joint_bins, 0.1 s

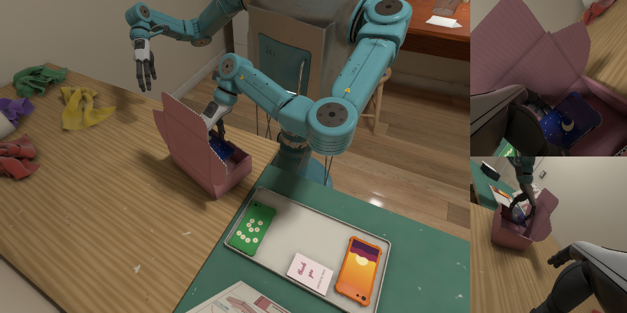R joints 11 47 20 116 86 -83 -34, 438 -334 152, 16 20 -97, 62 74 26, 96, tips 15 -12 123, 21 102 126, 4 106 125. L joints 82 18 -87 116 36 -99 93, 462 13 108, 2 1 -100, -100 -2 -2, 66, tips 15 -6 124, 21 -86 125, 4 -87 125. Torso joints 271. Base. Camera 757 484 664, -42 -52 -75, -73 68 -6

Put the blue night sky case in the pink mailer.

128 128 128 128 128 128 128 255 128 128 128 128 128 128 128 128 128 121 126 123 121 119 134 129 136 128 128 128 128 128 128 128 128 128 128 128 128 128
